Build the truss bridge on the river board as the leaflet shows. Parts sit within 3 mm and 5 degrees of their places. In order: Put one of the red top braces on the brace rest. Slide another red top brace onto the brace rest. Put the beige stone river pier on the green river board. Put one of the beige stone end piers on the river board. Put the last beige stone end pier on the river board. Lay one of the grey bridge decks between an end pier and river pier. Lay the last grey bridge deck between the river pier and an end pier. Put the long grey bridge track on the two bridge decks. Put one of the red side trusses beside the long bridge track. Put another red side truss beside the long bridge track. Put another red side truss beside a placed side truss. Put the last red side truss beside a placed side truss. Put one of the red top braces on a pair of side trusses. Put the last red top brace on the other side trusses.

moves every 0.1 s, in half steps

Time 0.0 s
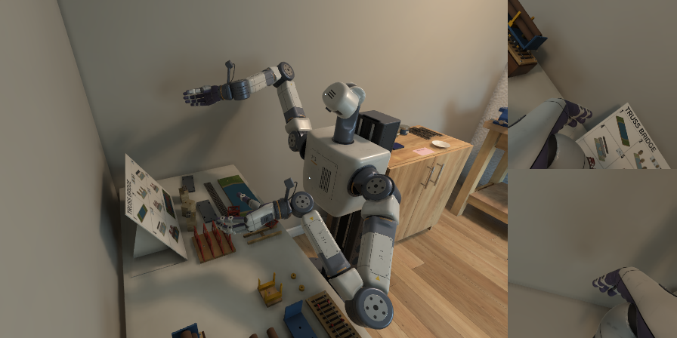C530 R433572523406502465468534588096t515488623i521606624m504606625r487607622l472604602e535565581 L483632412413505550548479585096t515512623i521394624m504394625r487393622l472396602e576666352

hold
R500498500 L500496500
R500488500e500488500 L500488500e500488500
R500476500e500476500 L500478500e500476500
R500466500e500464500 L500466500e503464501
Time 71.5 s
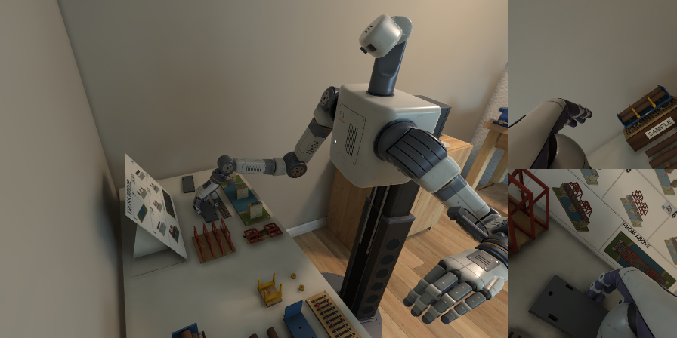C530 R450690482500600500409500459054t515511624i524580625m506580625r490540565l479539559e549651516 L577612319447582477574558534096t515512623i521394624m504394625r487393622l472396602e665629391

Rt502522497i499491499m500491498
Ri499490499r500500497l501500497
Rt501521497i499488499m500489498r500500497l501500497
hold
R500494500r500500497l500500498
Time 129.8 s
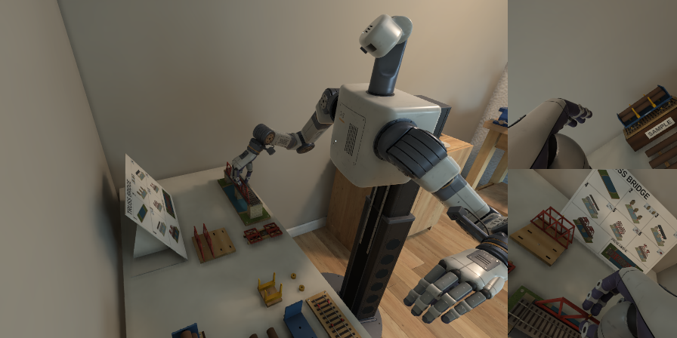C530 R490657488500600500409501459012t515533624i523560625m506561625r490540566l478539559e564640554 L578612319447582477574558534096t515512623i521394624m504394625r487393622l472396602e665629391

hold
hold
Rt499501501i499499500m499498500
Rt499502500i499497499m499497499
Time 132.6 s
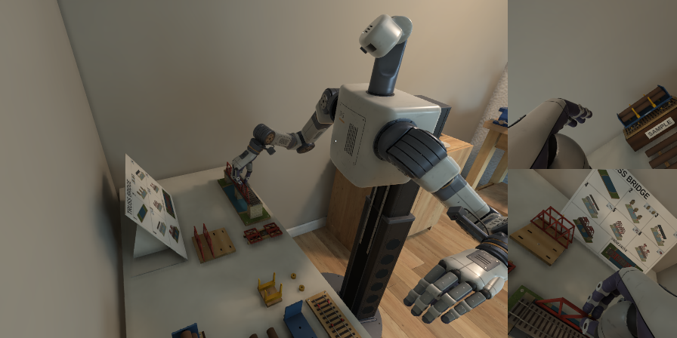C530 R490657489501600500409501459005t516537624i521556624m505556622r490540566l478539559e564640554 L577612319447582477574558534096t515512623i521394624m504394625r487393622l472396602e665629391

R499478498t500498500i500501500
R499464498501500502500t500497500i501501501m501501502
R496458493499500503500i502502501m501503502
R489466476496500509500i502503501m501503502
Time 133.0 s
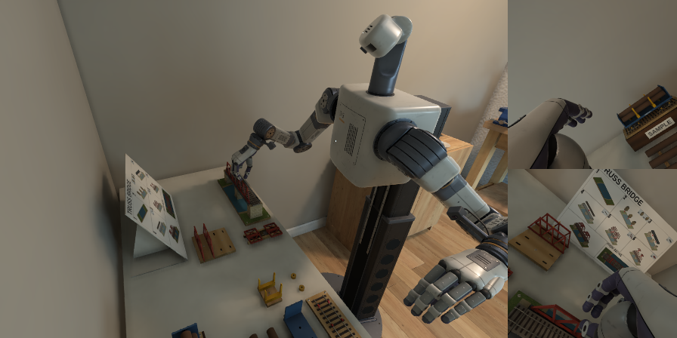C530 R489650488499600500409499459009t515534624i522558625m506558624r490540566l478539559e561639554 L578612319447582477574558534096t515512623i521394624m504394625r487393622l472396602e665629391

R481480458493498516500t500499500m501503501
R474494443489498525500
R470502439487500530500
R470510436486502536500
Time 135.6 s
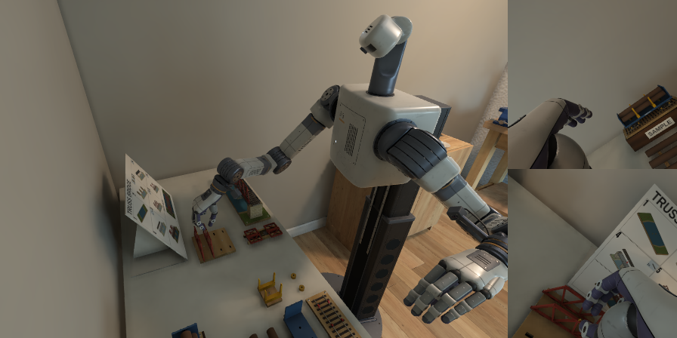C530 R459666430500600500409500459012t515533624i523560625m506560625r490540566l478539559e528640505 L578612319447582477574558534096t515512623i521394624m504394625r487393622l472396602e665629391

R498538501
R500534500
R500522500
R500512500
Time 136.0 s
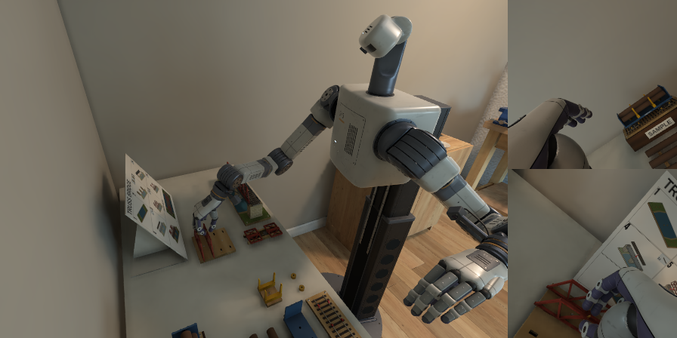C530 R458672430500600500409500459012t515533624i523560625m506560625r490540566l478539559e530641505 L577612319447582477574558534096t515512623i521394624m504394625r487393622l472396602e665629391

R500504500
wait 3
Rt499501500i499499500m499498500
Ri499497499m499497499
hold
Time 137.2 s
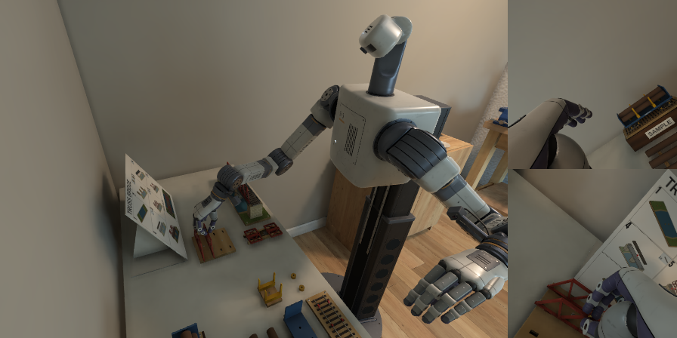C530 R458673430500600500409500459003t515537624i521555623m505555622r490540566l478539559e530642505 L577612319447582477574558534096t515512623i521394624m504394625r487393622l472396602e665629391

Rt501504500i500498500m500498500
Rt500505499
Rt500506498i500497499
Ri499497499m500498499
Rm500497499
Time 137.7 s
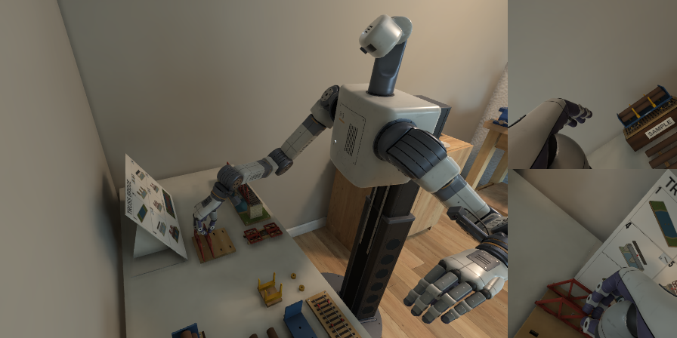C530 R458673430500600500409500459001t515539624i521554624m504554623r490540566l478539559e530642505 L577612319447582477574558534096t515512623i521394624m504394625r487393622l472396602e665629391

R500498500
R500492500i500497499
R500488500
R500484500
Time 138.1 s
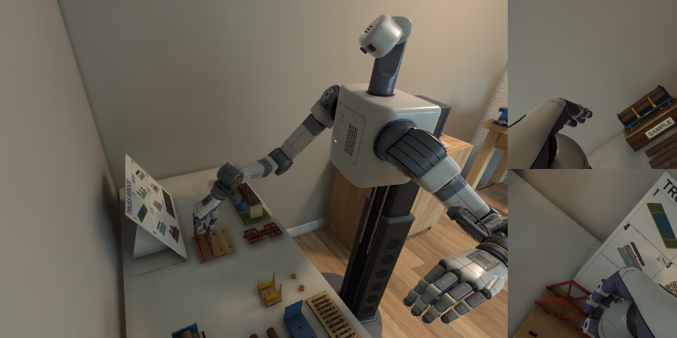C530 R459671430500600500409500459001t515538624i521554624m504554623r490540566l478539559e529641505 L577612319447582477574558534096t515512623i521394624m504394625r487393622l472396602e665629391

R501480502
R503470505e487488510
R510458517e478480531
R523442535e481480548
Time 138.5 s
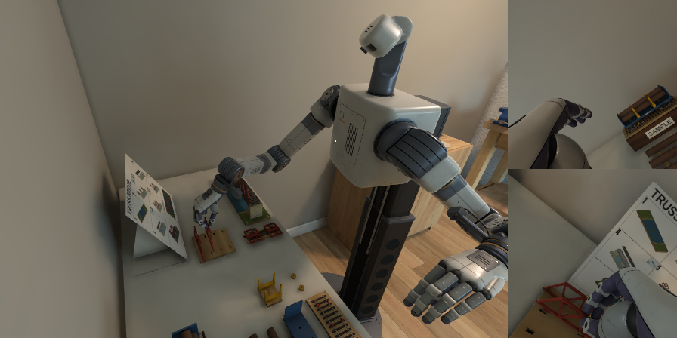C530 R460664432500600500409500459001t515538624i521554624m504554623r490540566l478539559e527639508 L577612319447582477575558534096t515512623i521394624m504394625r487393622l472396602e665629391

R535434554e495488556
R545432566e505494562
R550436575
R552440579
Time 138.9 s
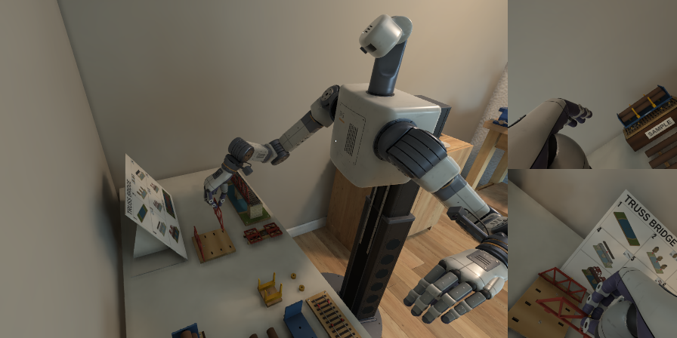C530 R469651446500600499409499459001t515538624i521554624m504553623r490540566l478539559e528638521 L578612319447582477574558534096t515512623i521394624m504394625r487393622l472396602e665629391

R553442580
R554444582
R555446584
R556450586
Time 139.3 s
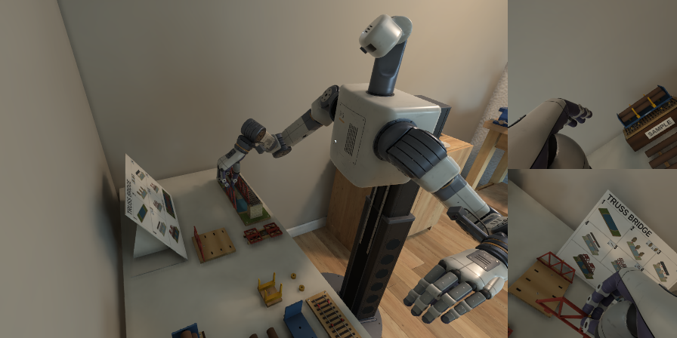C530 R480640462500600499409499459001t515538624i521554624m504553623r490540566l478539559e532636534 L577612319447582477574558534096t515512623i521394624m504394625r487393622l472396602e665629391

R557456587501498497500
R561462590
R561476590
R559494591
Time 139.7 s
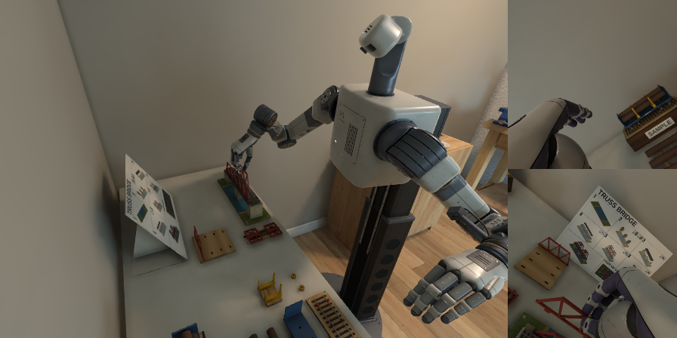C530 R492633480500600499409500458001t515538624i521554624m504553623r490540566l478539559e541632551 L577612319447582477574558534096t515512623i521394624m504394625r487393622l472396602e665629391

R554522582
R546552568
R531570547
R518574527
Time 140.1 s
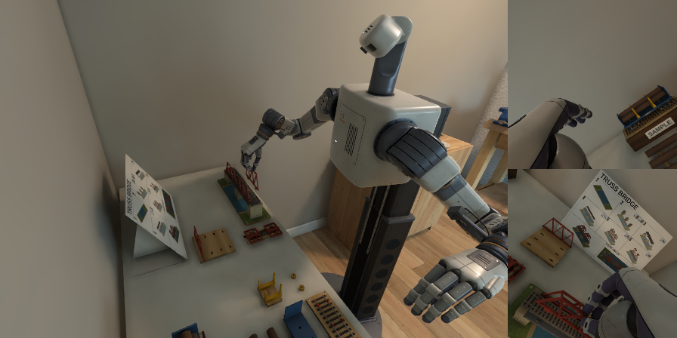C530 R500644492501600499409500458001t515538624i521554624m504553623r490540566l478539559e561627566 L578612320447582477574558534096t515512623i521394624m504394625r487393622l472396602e665629391

R507564512
R502546503
R501526502
hold
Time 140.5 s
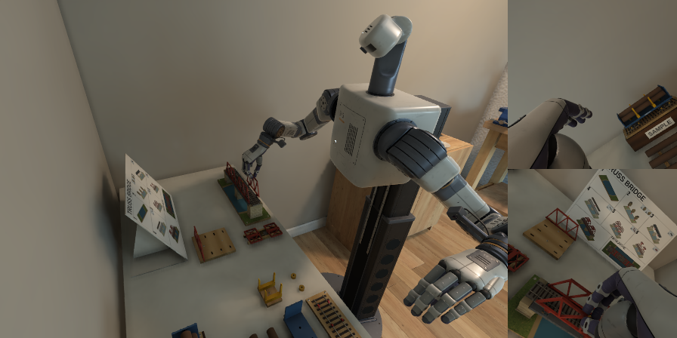C530 R501652493501600500409501458001t515538624i521554624m504553623r490540566l478539559e569628568 L577612319447582477574558534096t515512623i521394624m504394625r487393622l472396602e665629391

hold
hold
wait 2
R499500498
R499498498
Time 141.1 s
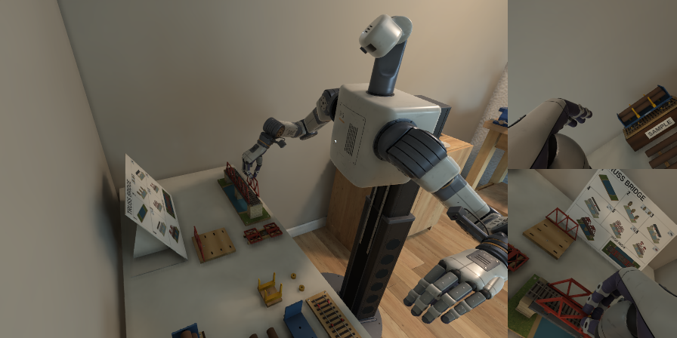C530 R501652493501600500409501458001t515538624i521554624m504553623r490540566l478539559e569628568 L577612319447582477574558534096t515512623i521394624m504394625r487393622l472396602e665629391

hold
hold
hold
R500504500500498500500
R498508501502496499500
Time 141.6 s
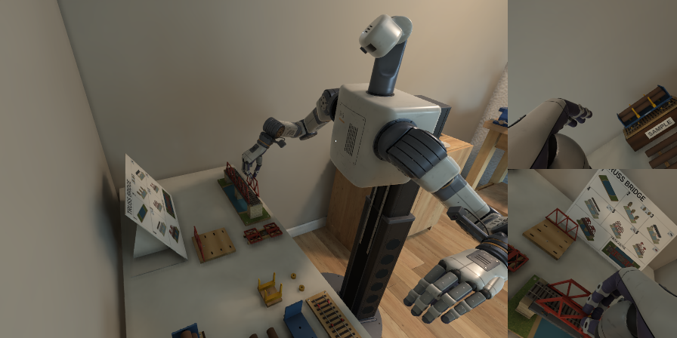C530 R500652493501600500409501458001t515538624i521554624m504553623r490540566l478539559e569628568 L577612319447582477574558534096t515512623i521394624m504394625r487393622l472396602e665629391

R498512501502494499500
R499510498502494499500
R502510499
R500508500
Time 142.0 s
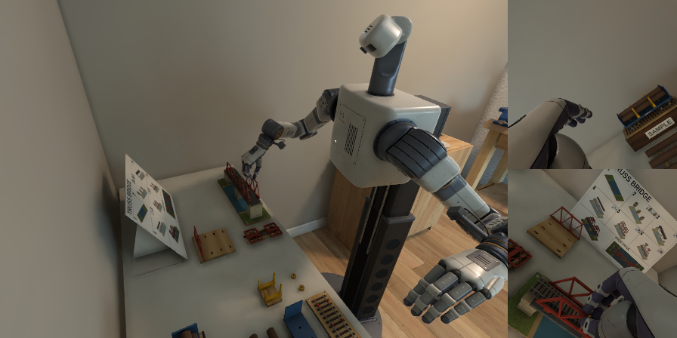C530 R500654493501600501411502454001t515538624i521554624m504553623r490540566l478539559e569628568 L577612319447582477574558534096t515512623i521394624m504394625r487393622l472396602e665629391

R500506500
R500506500
R500508500
R500512500
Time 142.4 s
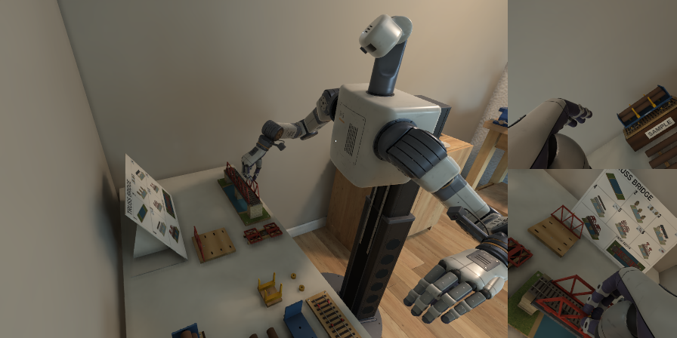C530 R500655493501600501411502454001t515538624i521554624m504553623r490540566l478539559e570628568 L577612319447582477574558534096t515512623i521394624m504394625r487393622l472396602e665629391

R500510500
hold
hold
hold
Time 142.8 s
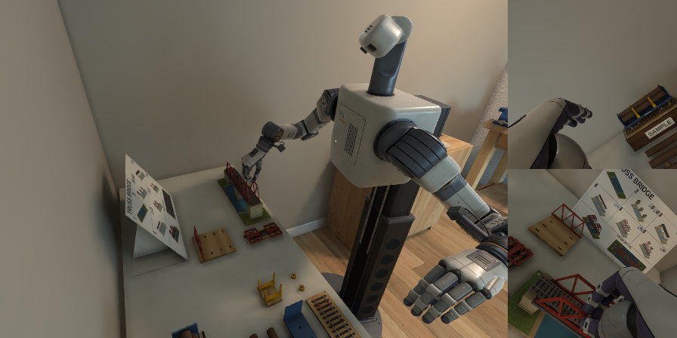C530 R500657493501600501411502454001t515538624i521554624m504553623r490540566l478539559e570628568 L577612319447582477574558534096t515512623i521394624m504394625r487393622l472396602e665629391

hold
Rt500503499i500499499
Rt499500500i500499500m500499500
Rt500498500i500502500m500502500
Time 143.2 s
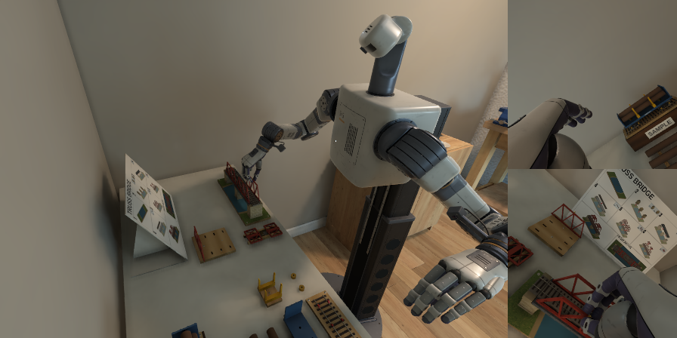C530 R500657493501600501411502454001t515538624i521554624m504553623r490540566l478539559e570628568 L577612319447582477574558534096t515512623i521394624m504394625r487393622l472396602e665629391

R500498500t500497500i500503500m500503500
R500490500t500498500
R500478500t500497500
R498464497i501502501m501502502
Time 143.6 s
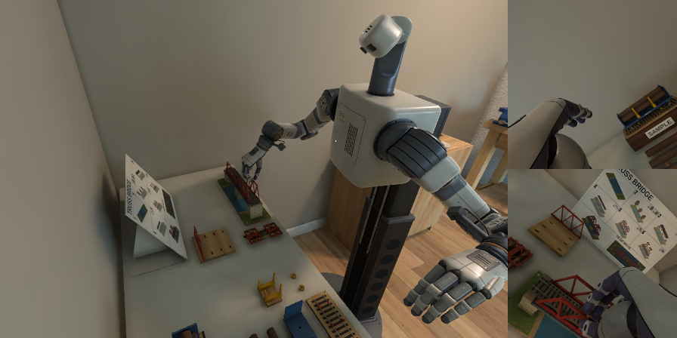C530 R500655493501600501411502454007t515535624i521557624m504556623r490540566l478539559e569628568 L577612319447582477574558534096t515512623i521394624m504394625r487393622l472396602e665629391

R493458492499500503500i502503501m501503502
R482466476496500509500i502503501m501504502
R469480458494500517500m501503501
R460494442489502525500
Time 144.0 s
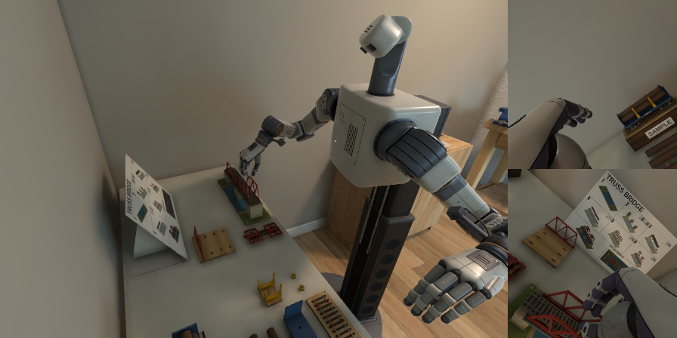C530 R497648489495600499411495455012t515533624i523560625m506560625r490540566l478539559e564630565 L578612320447582477574558534096t515512623i521394624m504394625r487393622l472396602e665629391

R456502435486502531500
R458508434483502535500
R456510435484500537500
R451514431486502536500
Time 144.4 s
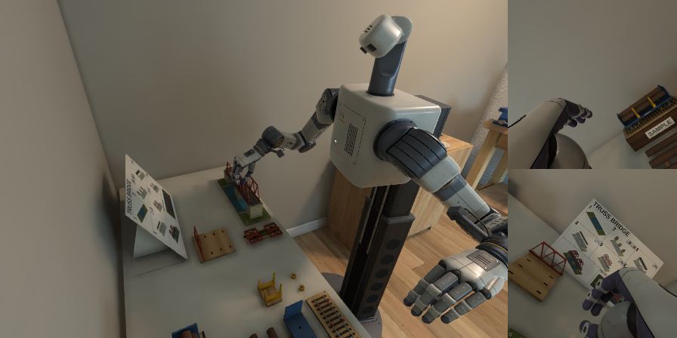C530 R487649475473596489415471457012t515533624i523560625m506561625r490540566l478539559e566640554 L578612319447582477574558534096t515512623i521394624m504394625r487393622l472396602e665629391

R447516424487502533500
R440520415489502525500
R436520412
R432520410501502495500
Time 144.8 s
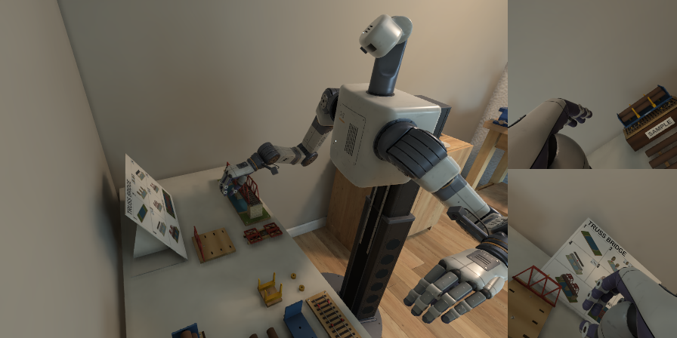C530 R475652459457589483420454461012t515533624i523560625m506561625r490540566l478539559e564650537 L578612319447582477574558534096t515512623i521394624m504394625r487393622l472396602e665629391

R430520411507502480500
R433518416511502471500
R440516424512500465500
R446518430514500464500e394458423
